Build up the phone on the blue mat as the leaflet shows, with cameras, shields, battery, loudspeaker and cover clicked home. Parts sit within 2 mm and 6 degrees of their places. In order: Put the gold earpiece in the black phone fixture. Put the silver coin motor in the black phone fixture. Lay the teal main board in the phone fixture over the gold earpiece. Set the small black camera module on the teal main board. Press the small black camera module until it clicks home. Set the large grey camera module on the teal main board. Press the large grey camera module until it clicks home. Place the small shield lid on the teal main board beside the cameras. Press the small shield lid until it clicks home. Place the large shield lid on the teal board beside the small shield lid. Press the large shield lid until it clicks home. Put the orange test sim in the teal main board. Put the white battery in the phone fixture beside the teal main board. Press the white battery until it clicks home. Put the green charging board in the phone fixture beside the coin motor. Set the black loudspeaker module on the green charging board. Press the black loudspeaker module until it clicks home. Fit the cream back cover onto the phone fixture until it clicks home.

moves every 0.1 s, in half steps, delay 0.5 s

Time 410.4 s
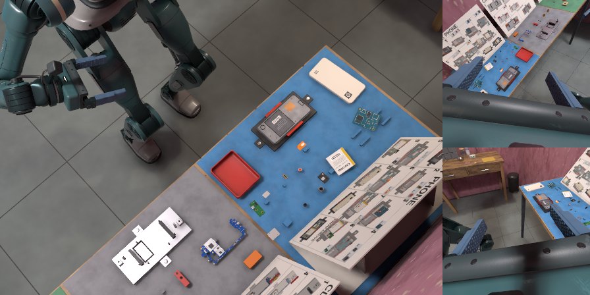C568 R420780408585532541548481414110e336817424 L486747451504555417412541523110e529765532

hold
B502498500
B506494500
B513487500
B520481500
B525475500
B529470500
B533467500
B535465500
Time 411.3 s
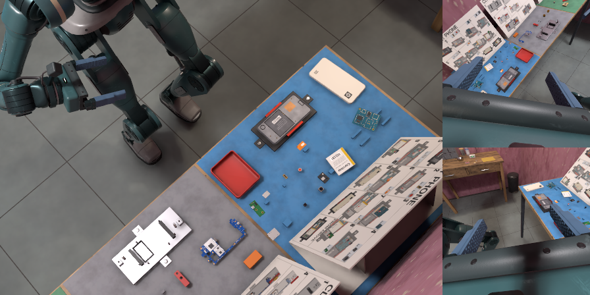C568 R420780406585532541548481414110e336817422 L486747449504555416412541523110e529765531

B536464500
B536464500
B534466500
B531469500
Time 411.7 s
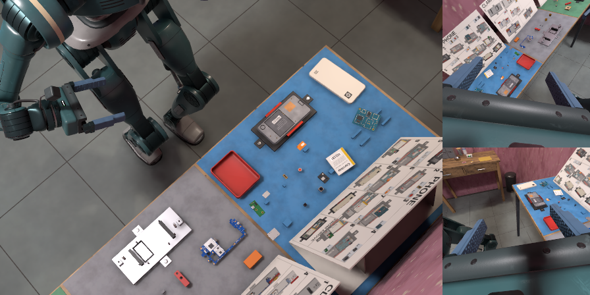C568 R420780393585532541548481414110e336817408 L487747436504555416412541523110e530765517

B526474500
B522479500
B516484500
B510490500
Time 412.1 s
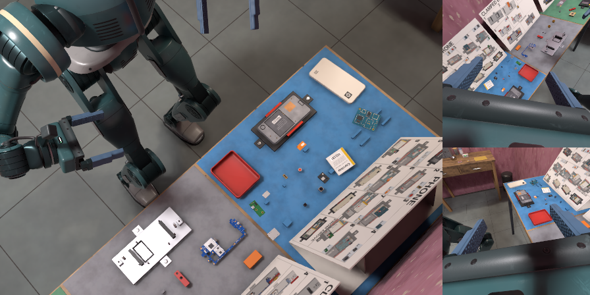C568 R421780369585532541548482414110e337817387 L487747412504555417412541523110e531765496

hold
hold
hold
hold
